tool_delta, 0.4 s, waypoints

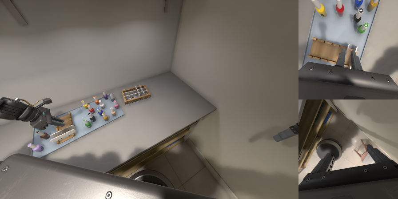R 565 390 140, 0 100 0, 98 0 -18, 110. L -504 514 286, 27 94 22, 63 0 -78, 18. Base. Head 10 48. Camera 619, 0 74 67, 100 0 0

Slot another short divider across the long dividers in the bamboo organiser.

R500500500 L472500490497499507500 B501500499 E500500
